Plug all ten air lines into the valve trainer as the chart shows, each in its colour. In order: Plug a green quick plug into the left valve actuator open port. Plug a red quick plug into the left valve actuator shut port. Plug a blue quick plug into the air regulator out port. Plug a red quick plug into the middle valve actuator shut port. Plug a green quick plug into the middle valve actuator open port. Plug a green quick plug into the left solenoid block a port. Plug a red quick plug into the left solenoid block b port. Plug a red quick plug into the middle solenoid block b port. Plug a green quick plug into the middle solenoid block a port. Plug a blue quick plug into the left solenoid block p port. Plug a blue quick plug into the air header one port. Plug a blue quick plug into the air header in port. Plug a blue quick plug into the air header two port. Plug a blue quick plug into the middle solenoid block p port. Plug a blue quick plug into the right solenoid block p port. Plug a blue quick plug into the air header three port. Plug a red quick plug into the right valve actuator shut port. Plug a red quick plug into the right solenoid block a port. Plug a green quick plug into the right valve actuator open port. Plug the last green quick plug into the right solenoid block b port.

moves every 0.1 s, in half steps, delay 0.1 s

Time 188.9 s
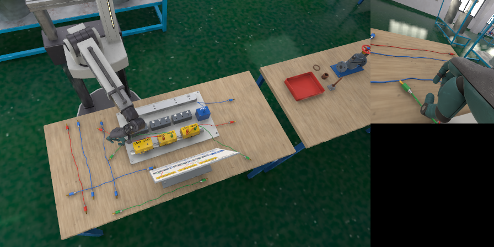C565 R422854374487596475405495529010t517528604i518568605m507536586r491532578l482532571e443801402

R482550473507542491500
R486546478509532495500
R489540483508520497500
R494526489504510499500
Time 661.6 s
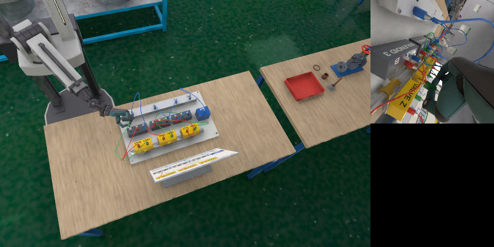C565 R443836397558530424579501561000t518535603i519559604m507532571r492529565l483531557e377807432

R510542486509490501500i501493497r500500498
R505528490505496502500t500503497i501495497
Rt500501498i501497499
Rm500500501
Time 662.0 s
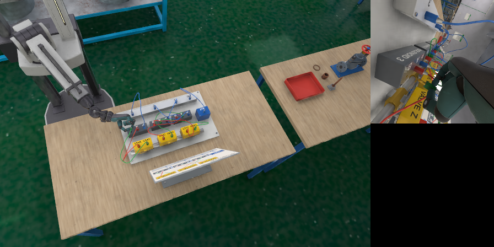C565 R445843395562534429576499565000t518536604i519559604m507532570r492529565l483531557e378812428

Rm500500502r499500499l500500502
R499500498
hold
hold
hold
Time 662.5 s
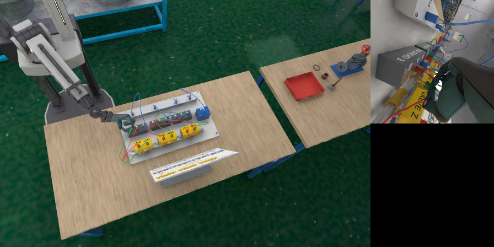C565 R445843395562534429576499565000t518535603i519559605m507532572r492529565l483531558e378812428

hold
R499506496
R498514494
R497518492
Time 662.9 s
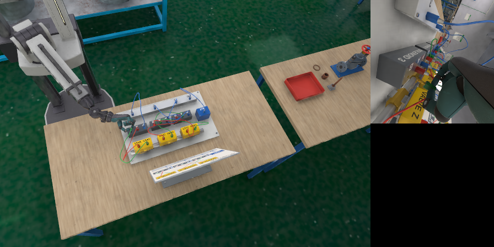C565 R445844395562534429576499565000t518535603i519559605m507532572r492529565l483531558e378813427

R498518494
R499514496
R499512496
R499510496
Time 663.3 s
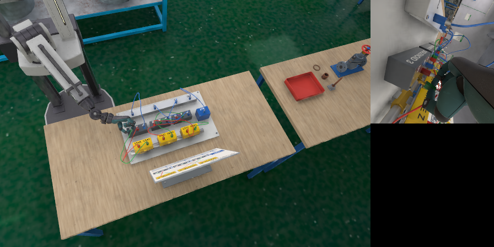C565 R445847394562534429576499565000t518535603i519559605m507532572r492529565l483531558e378816427

R499508498
R496506501
R493506505
R491504505
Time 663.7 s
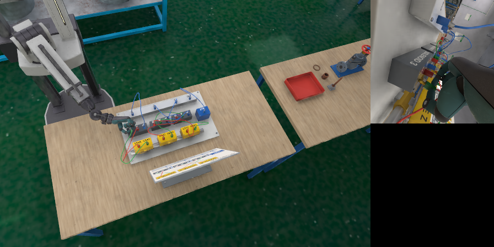C565 R444849395561534429576499565000t518535603i519559605m507532572r492529565l483531558e378817427

R491504505
R494504502
R498506501i500496497r500501499
Rt500502498i501495497l501500501
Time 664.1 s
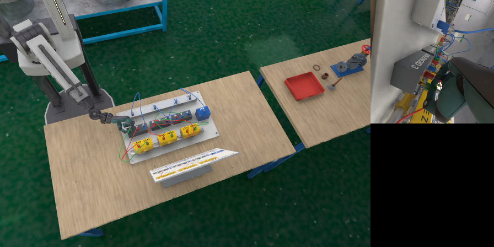C565 R443850396562534429576499565000t518535603i519559605m507532572r492529565l483531558e377818428

Rt500503497i501494496m500500499r500500498l501500500
Rt500504497i501493497
Rt501505496i501493496m500500498
R499502496t501508494i502490494m500500499
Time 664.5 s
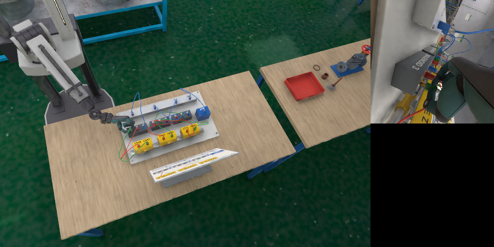C565 R443850396561534429576499565000t517536604i519559604m507532571r492529565l483531557e377818428

R499504496t502514491i503485490m500500501l501500501
R499510498t502515489i504483488m500501500
R499512498t503518488i504481487l501500500
R501512497t503518487m500500499r500500498
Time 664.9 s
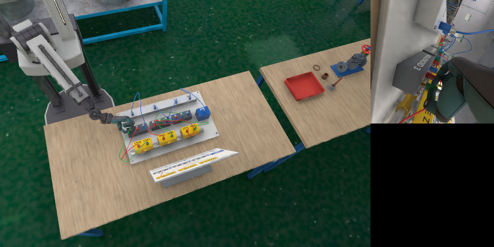C565 R443851396561534429576499565000t517536604i519558604m507533571r492529565l483531557e377819428

R501512497
R501514497
R501516497
R501516497
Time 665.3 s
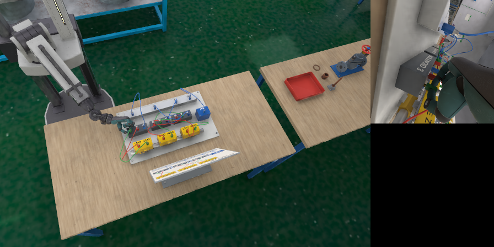C565 R443852396562534429576499565000t516536605i519558604m507532570r492529564l483531556e377820428

R501514497
R501508497
R501498497t505519485i504483488
R501492497
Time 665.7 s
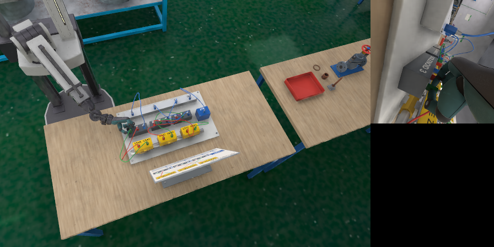C565 R443853396561534429576499565000t516536605i519558604m507532570r492529564l483531556e377821428

R501490497
R499490498
R499492498
hold
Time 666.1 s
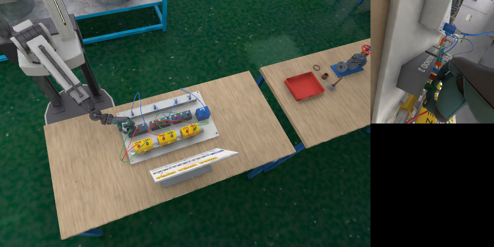C565 R443853396561534429576500565000t519536605i519557604m507532570r492529564l483531556e377820428

hold
R500498500
R500502500
R500506500
R500510500
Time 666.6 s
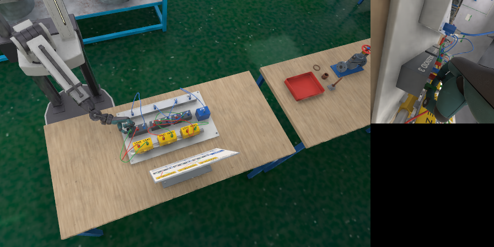C565 R443853396562534429576499565000t519536605i519557604m507532570r492529564l483531556e377820428

R500512500t502519483i504484489
R502514499
hold
hold
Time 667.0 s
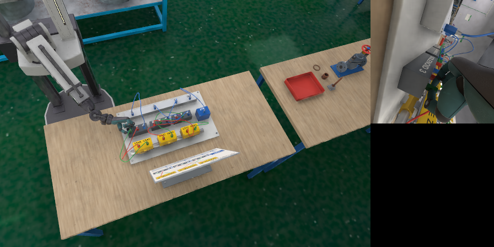C565 R443853396562534429576499565000t516536605i519558604m507532570r492529564l483531556e377821428

R502500499t504518487i504482486
R502492499
R502488499
hold
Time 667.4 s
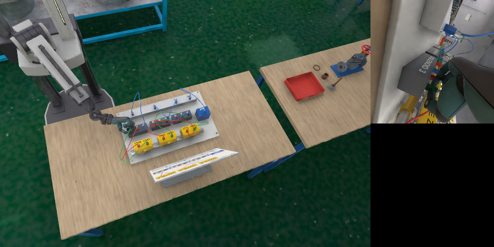C565 R443853396561534429576500565000t518536606i519557604m507532570r492529564l483531556e377820428

R500492500
hold
hold
hold
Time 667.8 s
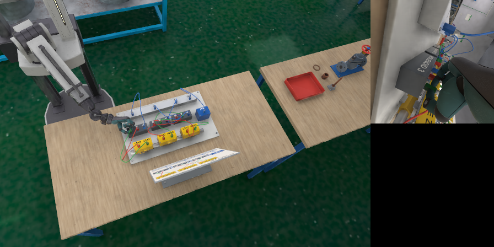C565 R444852396562534429576499565000t518535606i520557604m507532570r492529564l483531556e377820428

Rt501515489i503487491
Rt500506496i501495497r500500499
Rt500499500i500501500r500500499l499500500
Rr499500500l499500500
R499498498t500499500r499500500l501500500
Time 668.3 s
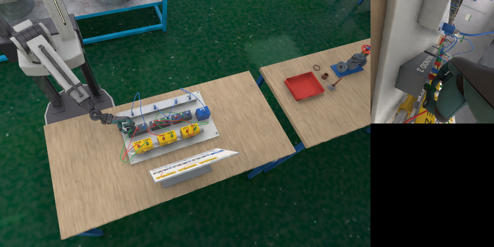C565 R444852396562534429576499565000t519534606i519557604m507532570r492529564l482531556e377820428

Rt499499500i500501501r500500501l501500500
Rt500497500i500503501r501500500
Rt498493499i499509502m500501505r500500503l500500502
Rt498490499i498512501m500502509r499501507l500500508
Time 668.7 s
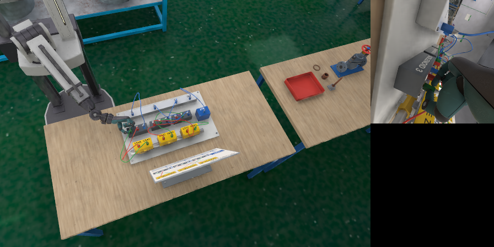C565 R444852396562534429576499565002t518531606i519561605m507533571r492529565l483531557e377819428

Rt499495499i498507500m499502509r499501506l500500507
Rt500501499i499502500m499503509l500501509
Ri500499500m499502507r500501503
R497498499t500502499m500501506r500501503
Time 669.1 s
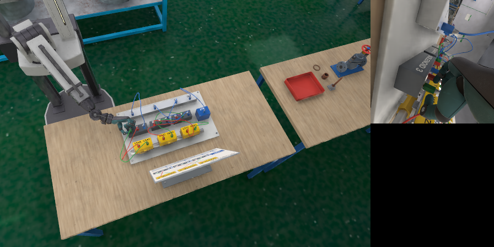C565 R444852396562534429576499565010t517527605i517568606m506535583r492530573l482531566e377819428

R490496508m500501504r500501503l500502504
R482490515r500501503l500501502
R483480512504500505500l500501502
R491470503507500508500r500500502l500500502
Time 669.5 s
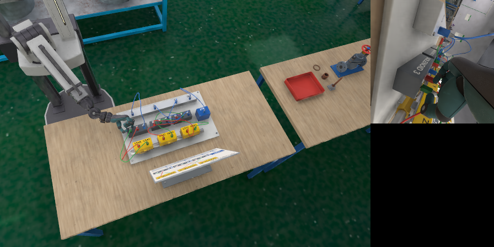C565 R441850399561536429576500565010t517528604i518568606m506536586r492531577l482532569e375817431

R495466498510500509500
R495468498510500509500
R497480497506500506500
hold
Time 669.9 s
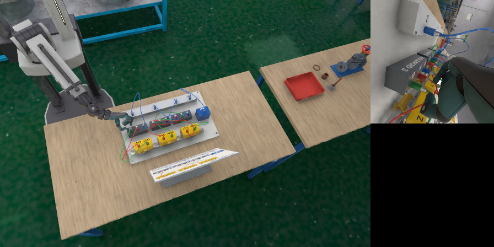C565 R440844399559543432576500565010t517528604i518568606m506536586r492531578l482532570e375809430

hold
hold
R504506494
R507512489
R510516486
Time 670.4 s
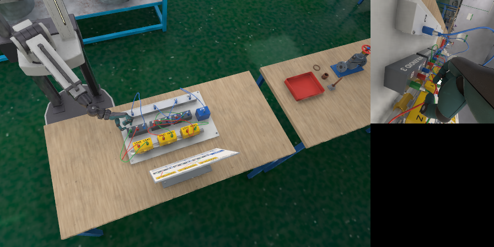C565 R441845398559544432576500565010t517528604i518568606m506536586r492531578l482532570e376810429

R508516487
R508516487
R508516487
hold
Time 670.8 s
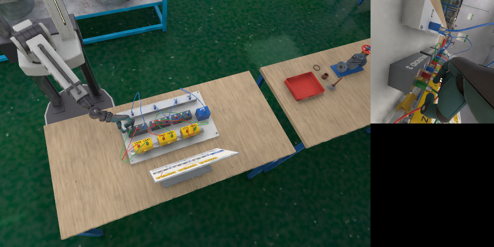C565 R443848396559543432576500565010t517528604i518568606m506536586r492531578l482532570e378813427

R501504496
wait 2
Rt500502500i500498500
Rt500505500i500495499
hold
